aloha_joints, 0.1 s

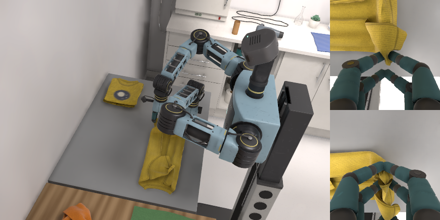R joints 103 40 -113 114 -87 73 -19, 417 -129 78, 0 0 -100, 0 -100 0, 0, tips 19 -7 128, 19 2 127, -19 10 130, -19 -8 129. L joints 94 -10 -101 98 -88 78 18, 275 -134 78, 0 -1 -100, 1 -100 1, 1, tips 19 11 129, 19 -6 128, -19 -5 128, -19 4 128. Torso joints 711. Base. Camera 274 1063 1152, 8 -76 -64, -98 -18 10
[1.634, -0.173, -1.759, 1.712, -1.539, 1.359, 0.310, 0.01, 0.019, 0.011, 0.129, 0.019, -0.006, 0.128, -0.019, -0.005, 0.128, -0.019, 0.004, 0.128, 1.792, 0.699, -1.972, 1.982, -1.517, 1.272, -0.333, 0.00, 0.019, -0.007, 0.128, 0.019, 0.002, 0.127, -0.019, 0.010, 0.130, -0.019, -0.008, 0.129, 0.711, 0.000, 0.000, 0.000]

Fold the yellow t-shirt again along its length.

[1.674, -0.090, -1.720, 1.811, -1.507, 1.389, 0.322, 0.00, 0.019, -0.016, 0.112, 0.019, 0.030, 0.099, -0.019, 0.029, 0.100, -0.019, -0.029, 0.100, 1.816, 0.643, -1.926, 1.963, -1.465, 1.310, -0.304, 0.00, 0.019, 0.015, 0.114, 0.019, -0.028, 0.100, -0.019, -0.030, 0.099, -0.019, 0.028, 0.100, 0.711, 0.000, 0.000, 0.000]
